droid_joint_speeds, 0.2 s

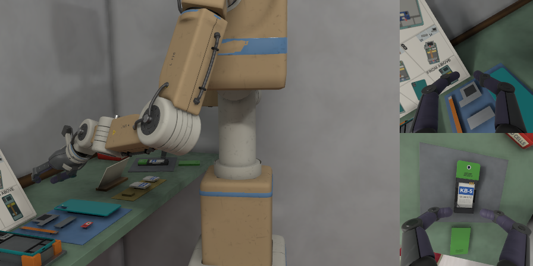R joints -8 -1 26 103 -21 -80 72, 309 -408 37, 23 -10 -97, 20 -97 15, 47, tips 0 -32 130, 0 31 131. L joints 11 24 -43 92 0 -32 102, 479 134 109, 75 -35 -56, -57 -78 -26, 26, tips 0 22 146, 0 -21 146. Torso joints 694. Base. Camera -101 1196 456, 16 -97 -20, -99 -16 -3

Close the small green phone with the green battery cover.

[-0.49, -0.40, 0.58, 0.35, -0.56, 0.94, -0.24, 0.63, 0.000, 0.000, 0.000, 0.000, 0.000, 0.000, 0.00, 0.00, 0.00, 0.00, 0.00, 0.00, 0.00, 0.79, 0.000, 0.000, 0.000, 0.000, 0.000, 0.000, -0.001, 0.000, 0.000, 0.00]
